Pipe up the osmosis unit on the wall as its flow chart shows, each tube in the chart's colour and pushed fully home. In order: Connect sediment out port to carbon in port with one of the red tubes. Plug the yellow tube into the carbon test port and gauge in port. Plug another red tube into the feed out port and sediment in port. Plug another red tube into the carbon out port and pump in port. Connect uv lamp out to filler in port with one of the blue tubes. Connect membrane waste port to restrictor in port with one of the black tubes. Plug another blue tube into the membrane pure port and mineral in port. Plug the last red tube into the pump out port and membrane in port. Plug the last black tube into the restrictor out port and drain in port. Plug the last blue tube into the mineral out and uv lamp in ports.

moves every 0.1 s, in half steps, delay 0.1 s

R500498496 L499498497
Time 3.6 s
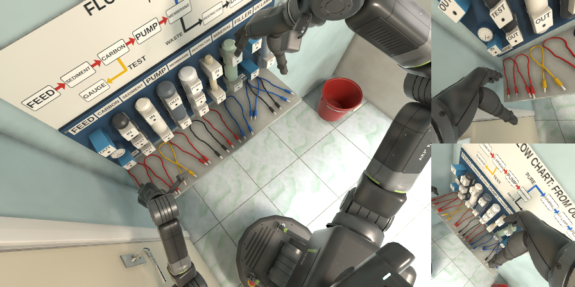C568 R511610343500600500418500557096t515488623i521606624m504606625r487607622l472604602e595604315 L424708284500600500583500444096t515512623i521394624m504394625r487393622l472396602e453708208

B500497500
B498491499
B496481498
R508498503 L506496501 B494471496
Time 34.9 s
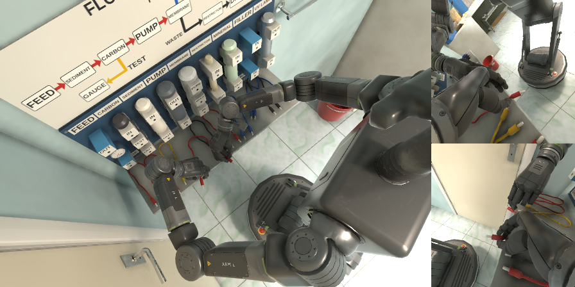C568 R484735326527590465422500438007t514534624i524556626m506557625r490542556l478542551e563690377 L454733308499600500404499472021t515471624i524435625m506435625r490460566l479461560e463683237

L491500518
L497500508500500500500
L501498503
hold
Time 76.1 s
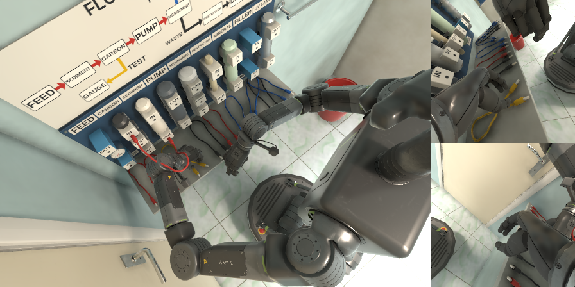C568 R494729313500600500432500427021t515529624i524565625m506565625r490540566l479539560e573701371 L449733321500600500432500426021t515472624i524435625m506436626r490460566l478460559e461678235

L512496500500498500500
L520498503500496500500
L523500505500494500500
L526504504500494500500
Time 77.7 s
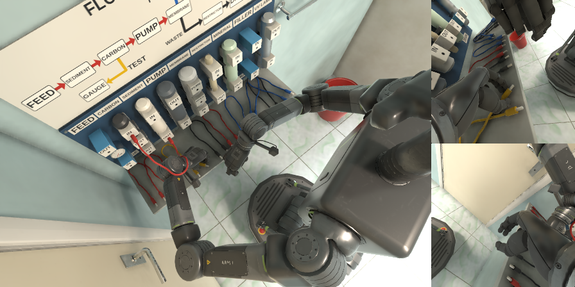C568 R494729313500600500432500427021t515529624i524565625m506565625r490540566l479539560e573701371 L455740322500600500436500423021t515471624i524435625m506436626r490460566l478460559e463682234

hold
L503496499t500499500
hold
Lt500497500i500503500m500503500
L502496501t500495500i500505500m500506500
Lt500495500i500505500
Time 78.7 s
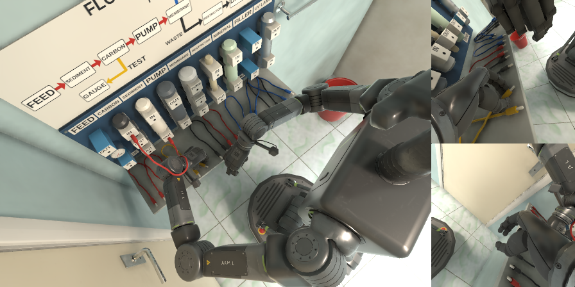C568 R494729313500600500432500427021t515529624i524565625m506565625r490540566l479539560e573701371 L455740322500600500437500422013t515470625i524438626m506445626r490460566l478460559e463682234

Lt500494498i499503499m500501498r500499499
Lt501489497i499506499m500502498r500500497l501500498
Lt501486496i499507498m500504497
L503496499t501489497i499506498r500500497l501500497
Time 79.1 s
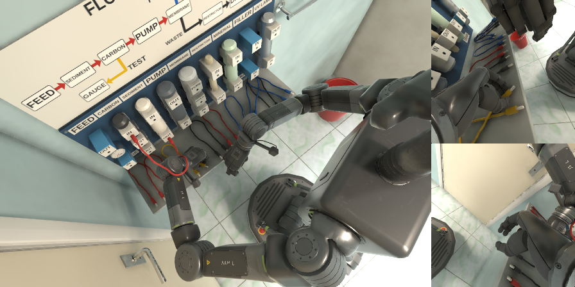C568 R494729313500600500432500427021t515529624i524565625m506565625r490540566l479539560e573701371 L455740322500600500437500422010t515468624i524440626m506445625r490460564l479460558e463682234

L503490499t501489497m499506497r500500497
L503482499r500500497l500500498
L498474499r500500497l500500498
L493468496499502502500
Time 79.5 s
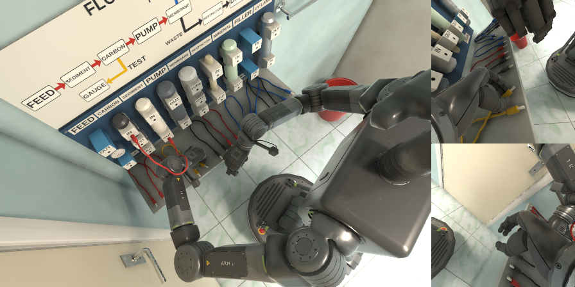C568 R494729313500600500432500427021t515529624i524565625m506565625r490540566l479539560e573701371 L455738322500600500437500422010t515468624i523441625m506445625r490460561l479460555e463681233

L478470486499506502500m500506498r500499497l500499498
L461474476499510502500
L444484465498514499500r500499498l500499498
L439492462498516499500
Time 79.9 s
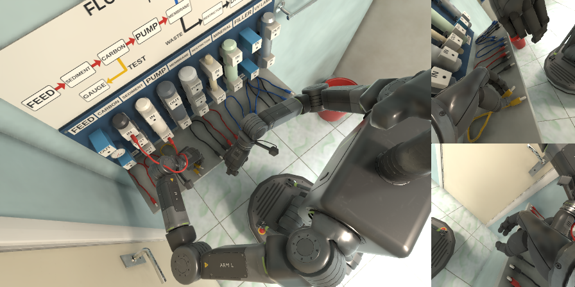C568 R494729313500600500432500427021t515529624i524565625m506565625r490540566l479539560e573701371 L448733318500600500433500426009t515468624i523441625m506445626r490459558l478459553e461678233

L441500463500516500500r500499498l500499498
L449506468500514500500
L464514478
L483520489500504500500r499498499
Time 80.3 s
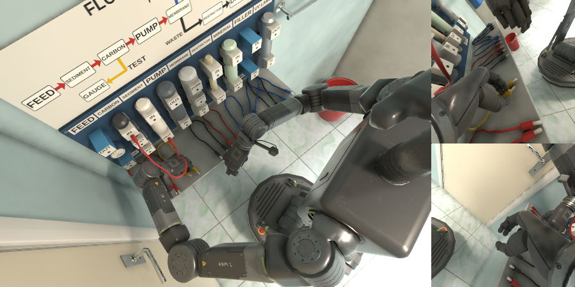C568 R494729313500600500432500427021t515529624i524565625m506565625r490540566l479539560e573701371 L438735311500600500426500432009t515468624i523441625m506445626r490459556l478458551e460676235

L496522495
L501520498t501491498i500503499m500504498r500499500
L503512499t500497499i500501499m500501499r500501500
Lt500501500i500499500m500499500
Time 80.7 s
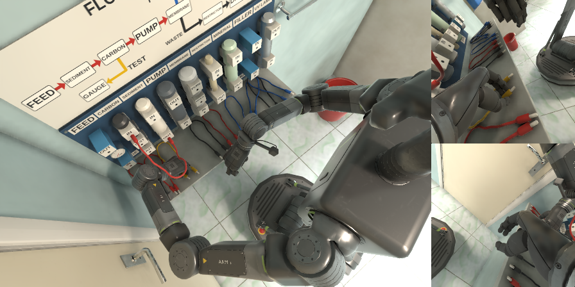C568 R494729313500600500432500427021t515529624i524565625m506565625r490540566l479539560e573701371 L437738311500600500426500433010t515468624i523441625m506445626r490457556l478458551e460677236

Lt500501500i500499500m500499500r500501500
Lt500502500i500498500m500498500
Lt500502500i500497500m500498500
Lt500504500i500496500m500496500r500500501l500500501
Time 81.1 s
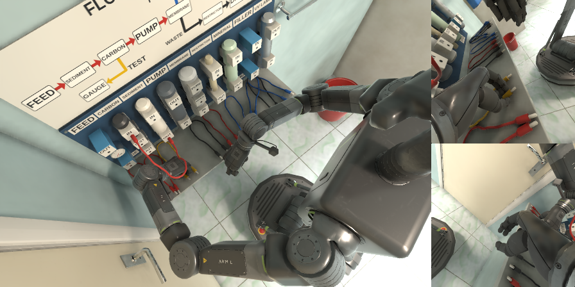C568 R494729313500600500432500427021t515529624i524565625m506565625r490540566l479539560e573701371 L437739311500600500426500433015t514470624i523439625m506442626r490458556l478458551e460677236

Lt500501500m500493500r500500503l500501501
Lr500501504l501502505
Lr500501507l501501503
Ll501501505
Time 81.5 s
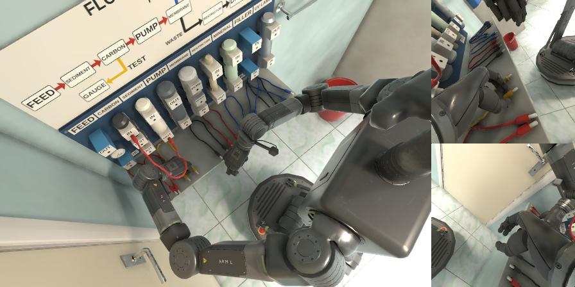C568 R494729313500600500432500427021t515529624i524565625m506565625r490540566l479539560e573701371 L437739311500600500426500433021t514472624i523436625m506436626r490459560l478460554e460677236

Lr500500504l500501504
L503494499r500500502l500501504
L510484492r500500502l500500502
L516472482500502500500
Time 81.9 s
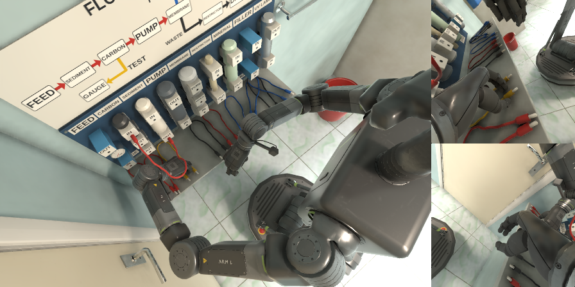C568 R494729313500600500432500427021t515529624i524565625m506565625r490540566l479539560e573701371 L437739311500600500426500433021t514471624i523436625m506435626r490460565l478461559e460677236

L529468464500504500500
L540470447499508502500
R504496500499498497500 L557478420499512502500
R503496499500496493500 L572484396500516500500
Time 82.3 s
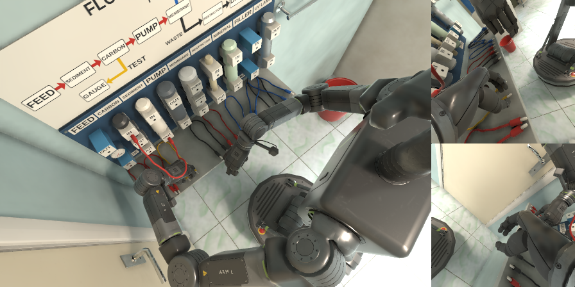C568 R495729313501600500432500427021t515529624i524565625m506565625r490540566l479539560e573701371 L444733301499600500423499436021t514471624i523436625m506435626r490460566l478461559e461675223

R489494491500492486500 L585488372498518499500
R469496478499490483500 L589486362499520497500
R440496467495494490500 L581484367499520497500
R416502464493502500500 L571484382501520498500
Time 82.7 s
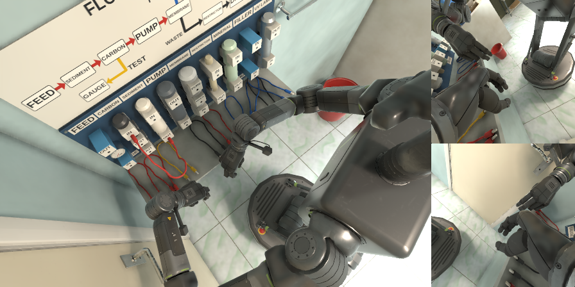C568 R489728309510600499436506423021t515529624i524565625m506565625r490540566l479539560e563699367 L459731276499600500416499446021t514471624i523436625m506435626r490460566l478461559e467667198

R394508476489512514500 L558486404500516500500
R380512496489520526500 L545488429499512497500
R380514519492522528500 L527492458499508497500
R384514534497518524500e456474480 L513496482
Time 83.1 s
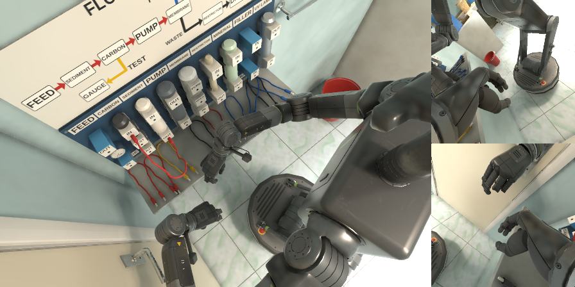C568 R467730306498600492429493430021t515529624i524565625m506565625r490540566l479539560e554697359 L468729261500600500411500454021t514471624i523436625m506435626r490460566l478461559e472657186

R397512544505508510500e437442496
R408510549510498499500e421416498
R427504544513494491500e420414488
R446500534511494490500e432424476
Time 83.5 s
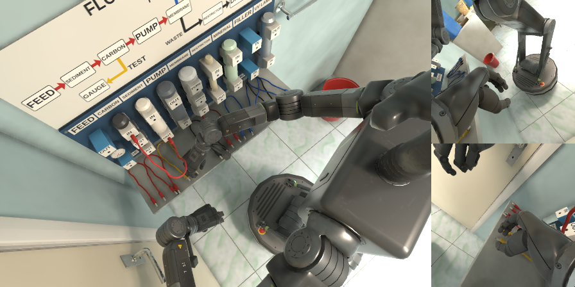C568 R449733315497600497428495431021t515529624i524565625m506565625r490540566l479539560e541684357 L468729261500600500411500455021t514471624i523436625m506435626r490460566l478461559e472657186

R471498520e457450482
R489496510504498498500e480472490
Re494490499
R503498502500500500500
